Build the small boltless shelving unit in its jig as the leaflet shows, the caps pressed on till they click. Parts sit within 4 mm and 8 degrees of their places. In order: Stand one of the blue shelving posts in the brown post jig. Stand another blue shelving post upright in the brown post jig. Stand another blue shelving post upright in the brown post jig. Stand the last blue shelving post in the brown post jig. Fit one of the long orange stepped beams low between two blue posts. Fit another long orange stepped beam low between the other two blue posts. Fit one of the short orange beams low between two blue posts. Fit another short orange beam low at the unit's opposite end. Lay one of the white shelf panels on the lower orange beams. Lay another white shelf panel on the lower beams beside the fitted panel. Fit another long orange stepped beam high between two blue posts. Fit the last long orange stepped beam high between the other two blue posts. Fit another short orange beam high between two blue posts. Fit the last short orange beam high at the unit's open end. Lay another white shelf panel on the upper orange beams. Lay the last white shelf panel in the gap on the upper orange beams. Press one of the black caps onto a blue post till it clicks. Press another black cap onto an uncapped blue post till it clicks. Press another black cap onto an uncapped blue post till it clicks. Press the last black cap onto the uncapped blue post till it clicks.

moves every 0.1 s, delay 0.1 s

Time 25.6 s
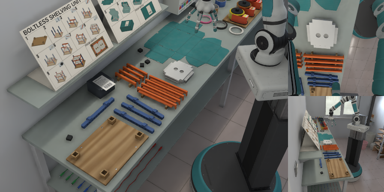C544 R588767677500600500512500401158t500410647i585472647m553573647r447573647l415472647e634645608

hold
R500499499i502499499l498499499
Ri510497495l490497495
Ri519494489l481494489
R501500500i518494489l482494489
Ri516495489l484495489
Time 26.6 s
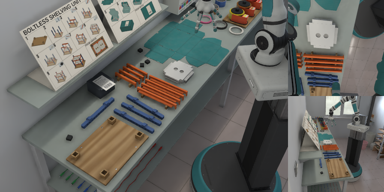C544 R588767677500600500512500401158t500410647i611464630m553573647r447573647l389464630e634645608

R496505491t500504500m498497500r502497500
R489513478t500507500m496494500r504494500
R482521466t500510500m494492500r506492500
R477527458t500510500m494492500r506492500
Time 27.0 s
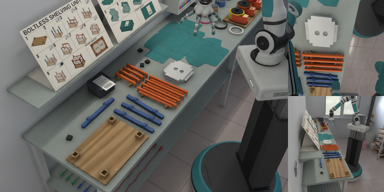C544 R584773669500600500512500401149t500417647i612464629m549567647r451567647l388464629e632645607

R475530453t500509500m494492500r506492500
R475530452t500507500m494491500r506491500
R475530453t500505500m494491500r506491500
R475530454t500505500m494491500r506491500
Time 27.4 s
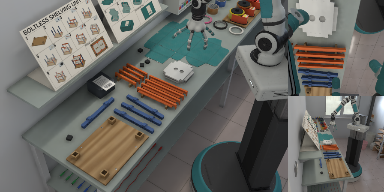C544 R575784651501600500512500401128t500427647i613464629m542558647r458558647l387464629e627646606

R475530454t500506500m493491500r507491500
R476530453t500507500m493491500r507491500
R476530453t500508500m493491500r507491500
R475530454t500508500m493491500r507491500
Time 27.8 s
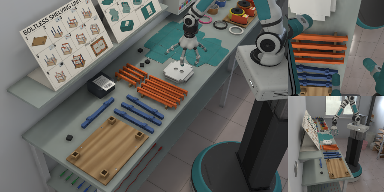C544 R563799628501600500512500401103t500435647i613464629m534546647r466546647l387464629e612651603

R475530454t500508500m493491500r507491500
R475530454t500508500m493490500r507491500
R479526459t500508500m493490500r507490500
R483520468t500509500m493490500r507490500
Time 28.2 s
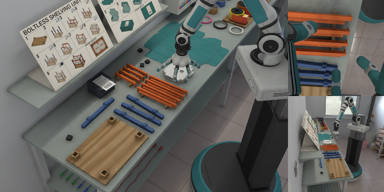C544 R552812609501600501512500401079t500445647i613464629m525535647r474536647l387464629e598659597

R490512481t500510500m493490500r507490500
R496504493t500511500m493490500r507490500
R500500499t500512499m493490499r507490499
Rt500512499m496495499r504495499
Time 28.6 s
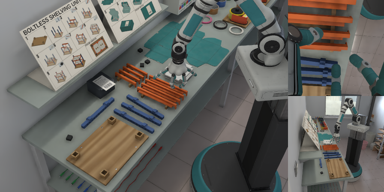C544 R549815604500600500512500401055t500456647i613464629m518525647r481526647l387464629e594661595

Rt500512500m496495500r504495500
Rt500511500m498497500r502497500
Rt500511500
R501498501t500504498i500500501m497495498r503495498l500500501
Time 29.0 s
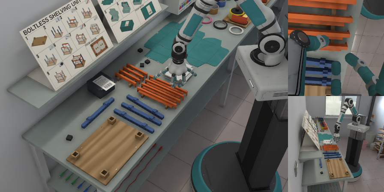C544 R549815604500600500512500401035t500472647i613464629m514519647r486520647l387464629e594661595

Rt500511494i498500502m493490494r507490494l502500502
R502499501t500502500i500500501m500501500r500501500l500500501
Rt500503499i499500501m499499499r501498499l501500501
Rt500507497i495502505m497496497r503495497l505502505
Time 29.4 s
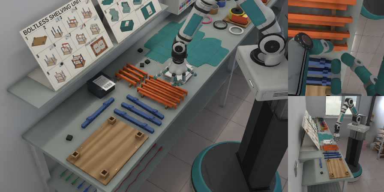C544 R550815604500600500512500401025t500478645i612463630m511516645r489516645l388463630e594661595

Rt500497502i501500500m502503502r498503502l499500500 B500501499
Rt500498502i501500499m501501501r499502501l499500499 B500506494
Rt500502500i499500500m499499500r501499500l501500500 B501514485
Rt500498502i502499498m503503502r497504502l498499498 B501524473
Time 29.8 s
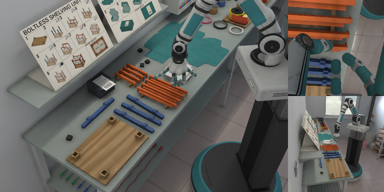C544 R550815604500600500510500400023t500479645i610464632m511515645r489515645l390464632e595661594

Ri504499496l496499496 B502534463
Ri504499496l496499496 B503543454
Ri503499497r499502501l497499497 B504550446
Ri503499497l497499497 B504555439
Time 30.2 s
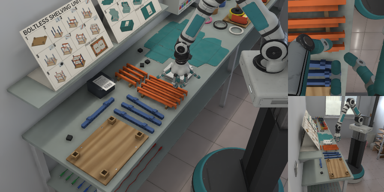C544 R554815602500600500496500400030t500477647i610464632m514518647r486519647l390464632e597661586

Ri502499498m500501500l498499498 B505560434
Ri503499497l497499497 B506563430
B506566428
B506566427
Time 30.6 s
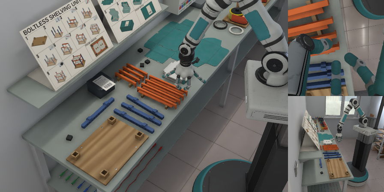C544 R560815597500600500476500403031t500476647i611464631m514519647r486519647l389464631e598661573

B506565428
B506563431
B506559435
B505554441
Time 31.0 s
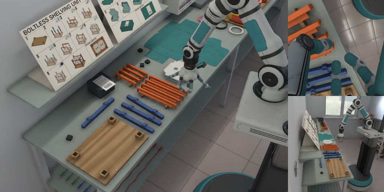C544 R564815591500600500457500410031t500476647i611464631m514519647r486519647l389464631e597661560

B504547448
B502539456
B502530465
B501522476
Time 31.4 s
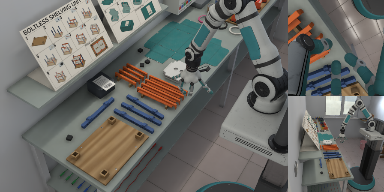C544 R566815588500600500445500417031t500476647i611464631m514519647r486519647l389464631e594661552

B500512487
hold
hold
hold
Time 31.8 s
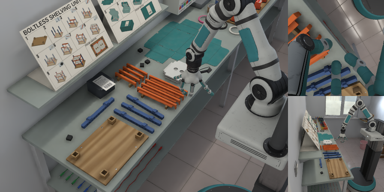C544 R566815587500600500443500418031t500476647i611464631m514519647r486519647l389464631e594661551

hold
hold
hold
hold
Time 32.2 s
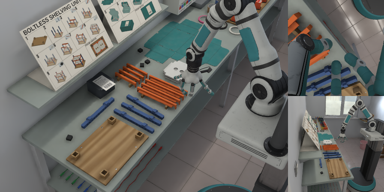C544 R566815587500600500443500418031t500476647i611464631m514519647r486519647l389464631e594661551

R501499500
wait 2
R485509495498501502500
R467520489495502504500
R454528486493503505500
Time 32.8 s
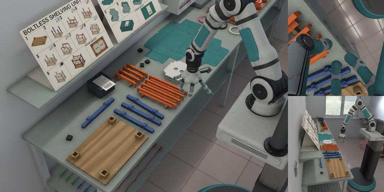C544 R562818586498600498442497419031t500476647i611464631m514519647r486519647l389464631e589665552

R448531484493504506500
R445533483493504507500
R447532483492503507500
R455527486493503506500
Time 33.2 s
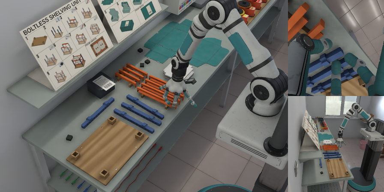C544 R539831578490599487439484423031t500476647i611464631m514519647r486519647l389464631e575679556

R466520489495503505500
R482510494
R494503498499500502500
hold
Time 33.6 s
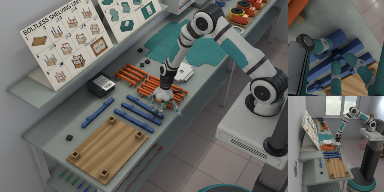C544 R526839574485597482437477426031t500476647i611464631m514519647r486519647l389464631e570686556

hold
hold
hold
R502506500
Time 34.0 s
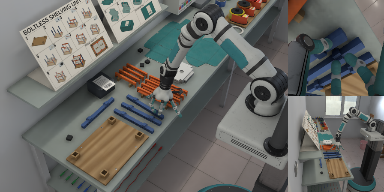C544 R526839574485597481438476426031t500476647i611464631m514519647r486519647l389464631e570686556

R502513500
R502516501
R501513501
R501509500
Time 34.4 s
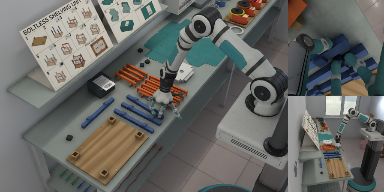C544 R527844574485597481438476426031t500476647i611464631m514519647r486519647l389464631e569690558

R501505499501500501500
R501502500
hold
Rt500499500
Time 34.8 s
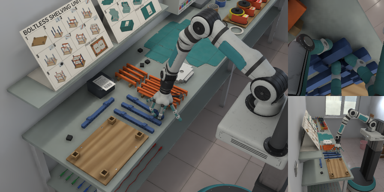C544 R527846575484597482438476426030t500477646i611464631m514519647r486519647l389464631e568692558

Rt500501500i502499498m499498500r501498500l498499498
Rt500504500m497496500r503495500
Rm497496500
Rt500504501i501500499m497495500r503495500l499500499
Rt500502500m497495499r504495499
Rt500501499m499498498r502497498
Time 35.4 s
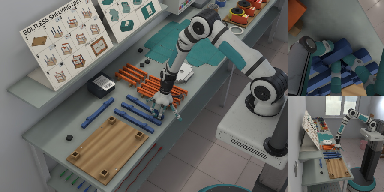C544 R527847575484597482438476425023t500481647i613463629m511516647r489516647l387463629e568692558

Rt500505497i499501501m497496497r503495497l501501501
Ri496501504l504501504
Rt500506497i494502505l506502505
Ri494502505l506502505
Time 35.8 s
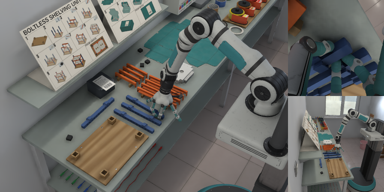C544 R527847574484597482438476425020t500481646i609465633m510514646r490515647l391465633e568693558

hold
Ri495501503r502495498l505501503
R501498500
R501495500
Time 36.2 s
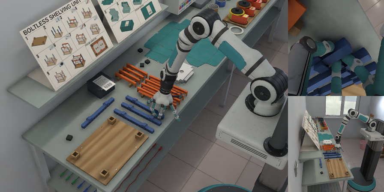C544 R527847574484597482438476425020t500482646i602467638m510514646r490515647l398467638e568692558

R501491500i495502503m499497499r501494498l505502503
R501484500i494502504r501494497l506502504
R501478499501500499500
R501472499502500498500
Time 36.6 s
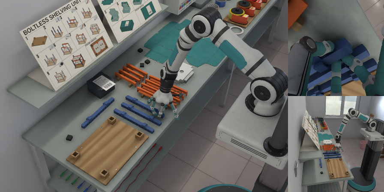C544 R527843575484597482438476425020t500481646i598468641m510514646r490514647l402468641e569690558

R501468499503500497500
R501464499504500496500
R500461499506500495500
R499459499507500494500
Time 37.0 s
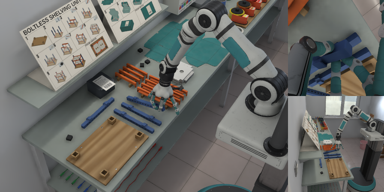C544 R527828574489599487437483424019t500481646i595469643m509514646r490514647l405469643e573676549

R497457500508500493500t500506497m501497499r501495498
R494457504507500493500
R490458507506500495500
R485460513
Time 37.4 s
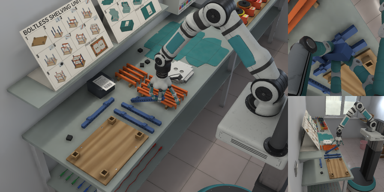C544 R525810575498600498436498423019t500481646i595469643m510514646r490514647l405469643e577666540

R480463518
R475468524
R470474527
R467479529
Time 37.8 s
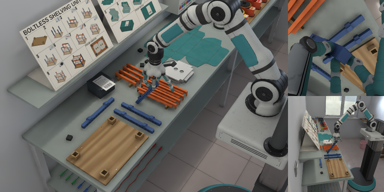C544 R515796584499600500436500423017t500483645i595469643m512514647r490511646l405469643e577666541

R467483529m497496498r503500499
R470488527
R474492523
R485496514
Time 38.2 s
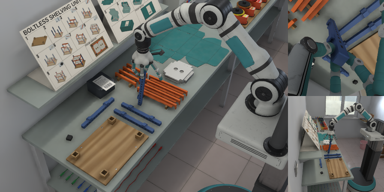C544 R501790596500600500436500423016t500484645i595469643m512514647r492510645l405469643e571675546

hold
hold
Rt500502499m496496497r501499499
hold
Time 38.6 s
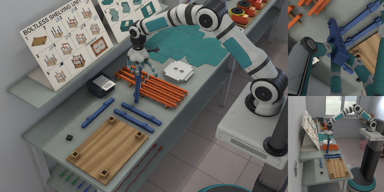C544 R498789598499600500436500423016t500484645i595469643m512515647r492510645l405469643e571676546

hold
R501494500t500509495i501500499m493491494r504495496l499500499
R501488498500499500500t500518489m488484489r509488491
R502479492500495500500t500525483i499500500m485479484r513483486l501500500
